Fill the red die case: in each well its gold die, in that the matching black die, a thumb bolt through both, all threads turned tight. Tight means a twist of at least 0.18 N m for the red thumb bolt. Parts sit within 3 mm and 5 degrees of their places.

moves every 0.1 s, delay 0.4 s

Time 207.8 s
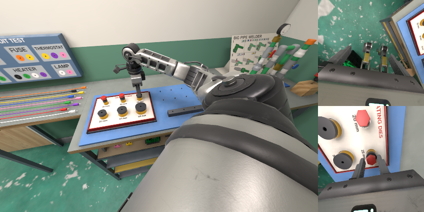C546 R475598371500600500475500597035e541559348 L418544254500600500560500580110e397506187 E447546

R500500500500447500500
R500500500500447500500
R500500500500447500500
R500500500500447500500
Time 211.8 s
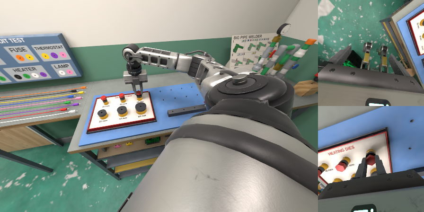C546 R475598371500600500600500496024e543550350 L418544254500600500560500580110e397506187 E447546

R500500500500554500500
R500500499500554500500
R500500499500553500500
R500500499500553500500
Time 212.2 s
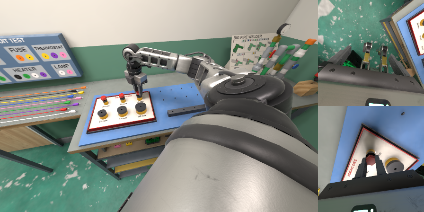C546 R475599371500600500573500432024e543550350 L418544254500600500560500580110e397506187 E447546

R500500499500553500500
R500500499500553500500
R500500499500553500500
R500500499500553500500
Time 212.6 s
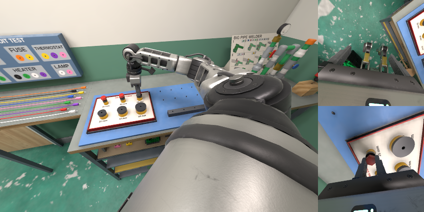C546 R475599371500600500491500400024e543552349 L418544254500600500560500580110e397506187 E447546

R500500499500553500500
R500500499500553500500
R500500499500554500500
R500500499500554500500
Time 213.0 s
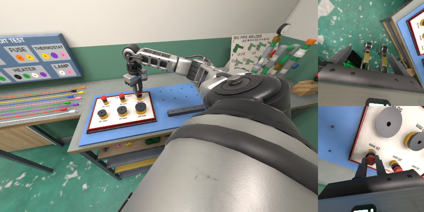C546 R475599371500600500422500438024e543554349 L418544254500600500560500580110e397506187 E447546

R500500499500553500500
R500500499500553500500
R500500499500553500500
R500500499500553500500
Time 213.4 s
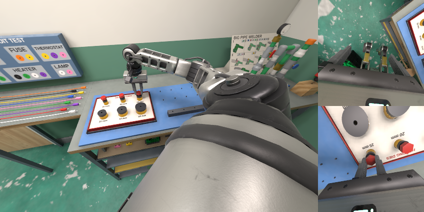C546 R475599371500600500400500504024e542555349 L418544254500600500560500580110e397506187 E447546

R500500499500553500500
R500500499500541500500
R500500499500520500500
hold
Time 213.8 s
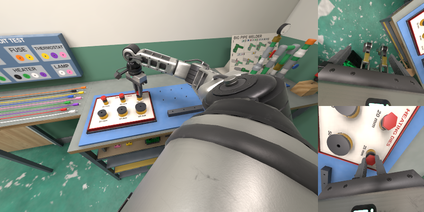C546 R475599371500600500441500581024e542557348 L418544254500600500560500580110e397506187 E447546

hold
R500500499500500500511
hold
hold
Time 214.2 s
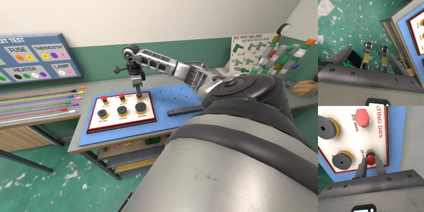C546 R475599371500600500475500597024e541558347 L418544254500600500560500580110e397506187 E447546

hold
R500500501500496500500
R500500500500477500500
R500500500500457500500
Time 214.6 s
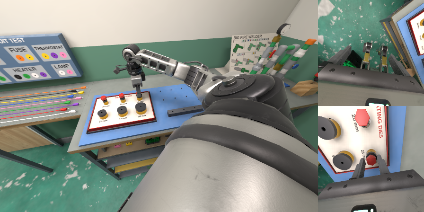C546 R475599371500600500475500597035e541559348 L418544254500600500560500580110e397506187 E447546

R500500500500449500500
R500499500500447500500
R500499500500447500500
R499500500500447500500
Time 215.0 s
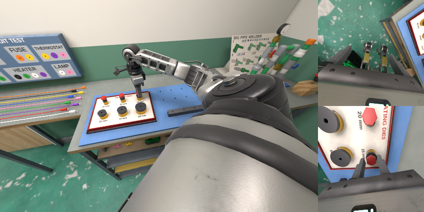C546 R475599371500600500445500583035e542558348 L418544254500600500560500580110e397506187 E447546

R499500500500447500500
R500500500500447500500
R501500501500447500500
R500500500500447500500
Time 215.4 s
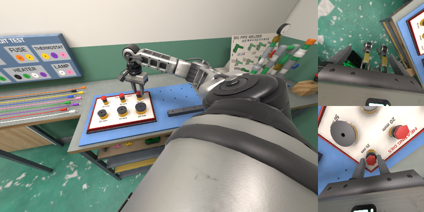C546 R475599371500600500404500528035e542556348 L418544254500600500560500580110e397506187 E447546

R500500500500446500500
R500500500500446500500
R500500500500447500500
R500500500500447500500
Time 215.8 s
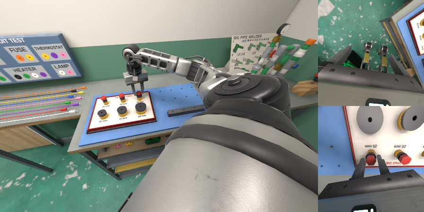C546 R475599371500600500413500451035e543554349 L418544254500600500560500580110e397506187 E447546

R500500500500447500500
R500500500500447500500
R500500500500447500500
R500500500500447500500
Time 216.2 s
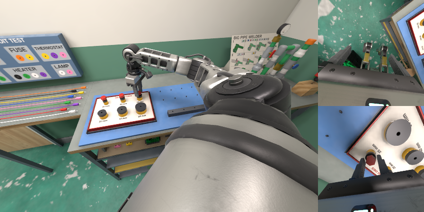C546 R475599371500600500486500401035e543552349 L418544254500600500560500580110e397506187 E447546

R500500500500447500500
R500500500500447500500
R500500500500447500500
R500500500500446500500
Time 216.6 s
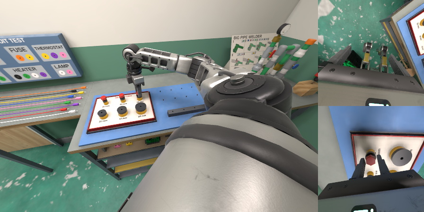C546 R475599371500600500561500421035e543551350 L418544254500600500560500580110e397506187 E447546

R500500500500446499500
R500500500500447499500
R500500500500447500500
R500500500500451500500
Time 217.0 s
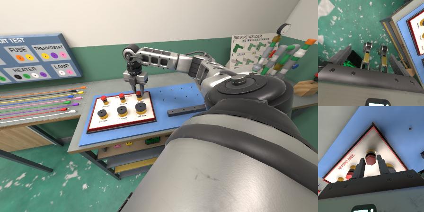C546 R475599371499600500599501490035e544549350 L418544254500600500560500580110e397506187 E447546

R500500500500469500500
hold
hold
R500500500500500500500
